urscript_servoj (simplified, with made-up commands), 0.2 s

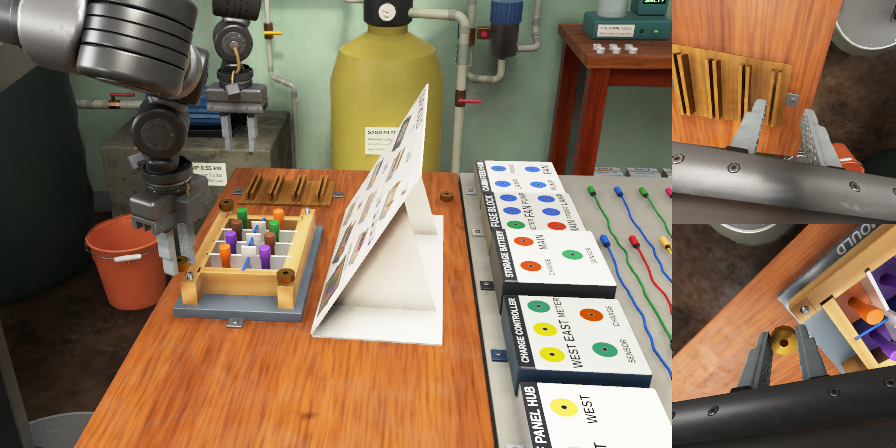R joints 86 25 -115 124 -69 -18 -141, 381 -183 105, 0 0 -100, 55 83 0, 25. L joints 95 34 -125 118 -60 -10 -110, 428 254 121, 0 0 -100, -98 17 0, 38. Torso joints 829. Base. Camera 603 -1092 624, 1 89 -45, 100 -2 -2
right: servoj([1.4966, 0.4411, -2.0083, 2.1557, -1.2095, -0.3102, -2.4543])
right: rq_move(196)
left: servoj([1.6605, 0.5986, -2.1745, 2.0619, -1.0402, -0.1816, -1.9262])
left: rq_move(167)
set_torso([0.829])
set_base([0.000, 0.000, 0.0000])

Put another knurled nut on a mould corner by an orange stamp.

right: servoj([1.4974, 0.3827, -2.0145, 2.1134, -1.1911, -0.2984, -2.6862])
right: rq_move(206)
left: servoj([1.6643, 0.5983, -2.1733, 2.0651, -1.0427, -0.1790, -1.9226])
set_torso([0.828])
